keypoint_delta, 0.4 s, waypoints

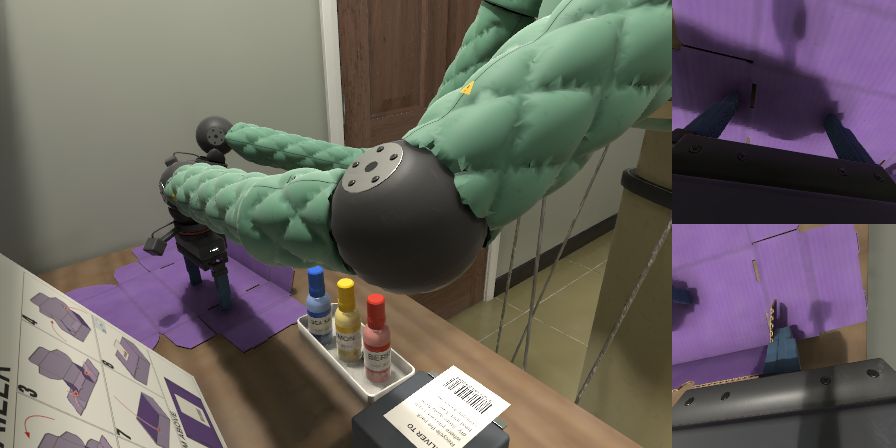R -338 395 889, -28 93 -25, -67 0 74, 0. L -267 436 677, 0 100 0, -67 0 74, 109. Base. Camera 451, -3 42 91, 100 6 0

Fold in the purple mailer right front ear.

R517508473516496480509500486 L502509500496500503503500497 B500500501
